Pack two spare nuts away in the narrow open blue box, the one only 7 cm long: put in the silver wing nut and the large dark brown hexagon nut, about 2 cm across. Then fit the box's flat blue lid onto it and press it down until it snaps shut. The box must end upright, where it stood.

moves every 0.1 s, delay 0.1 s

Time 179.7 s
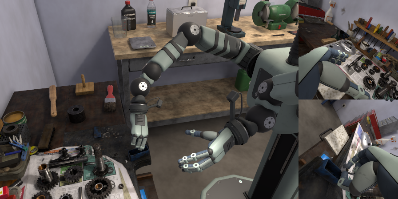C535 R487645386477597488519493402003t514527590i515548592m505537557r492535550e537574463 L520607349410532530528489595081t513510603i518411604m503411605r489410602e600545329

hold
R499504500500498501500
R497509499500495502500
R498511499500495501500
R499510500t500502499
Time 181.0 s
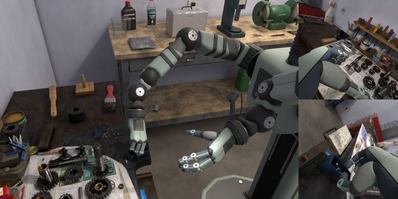C535 R486650385476596487524493403007t514524590i515551593m505537557r492535550e536578461 L520607349410532530528489595081t513510603i518411604m503411605r489410602e600545329

Rt500499500m500500504r500499504
Rt500502500i500501500r500499503
Rm500500502r500500502
hold
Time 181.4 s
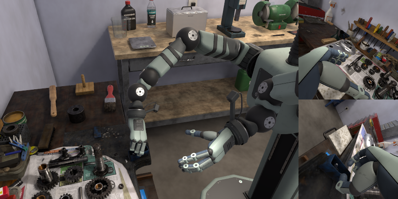C535 R486650385476596487524493403012t514522590i514556592m505537561r492534554e536578461 L520607349410532530528489595081t513510603i518411604m503411605r489410602e600545329

Rr500500501
Rm500500501
R501498500499500501500t500499500
R500492497499501503500t500499500
R500486492499502505500i500501500
R499486483498505509500t500499500
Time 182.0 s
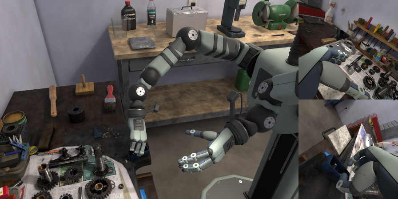C535 R485648385474596487524493403011t514523590i514556592m505537562r492534555e536578461 L520607349410532530528489595081t513510603i518411604m503411605r489410602e600545329

R498490475497507513500t500499500e504495488
R496496468497509514500t500499500
R493501463498510513500t500499500
R490508460499510509500
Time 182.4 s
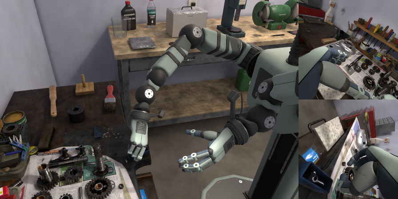C535 R483644374458590487515493401012t514522590i514557592m505537562r492534555e538575456 L520607349410532530528489595081t513510603i518411604m503411605r489410602e600545329

R488513461500510504500
R489514472500508501500
R491513484500506499500
R495508495
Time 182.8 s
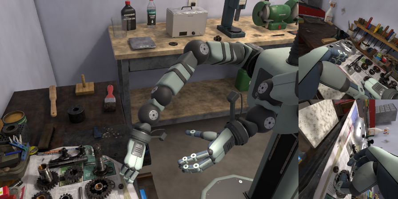C535 R478649358449586493502493400013t514521590i514557592m505537562r492534555e541584439 L520607348410532530528489595081t513510603i518411604m503411605r489410602e600545330

R499502500
hold
hold
hold
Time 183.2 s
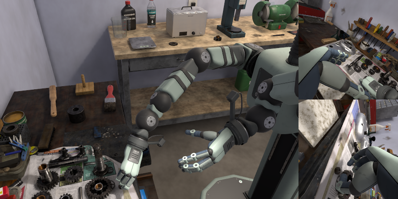C535 R476651356450586495499493400013t514521590i514557592m505537562r492534555e542588435 L520607349410532530528489595081t513510603i518411604m503411605r489410602e600545330

hold
hold
R502499502
hold
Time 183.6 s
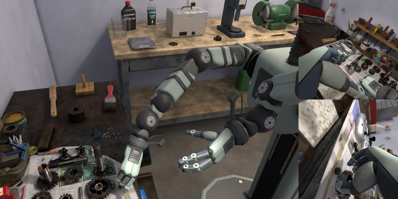C535 R476651356450586495499493400013t514521590i514557592m505537562r492534555e542588435 L520607348410532530528489595081t513510603i518411604m503411605r489410602e600545330

hold
hold
R495505500
R491512498499498500500
R494514498
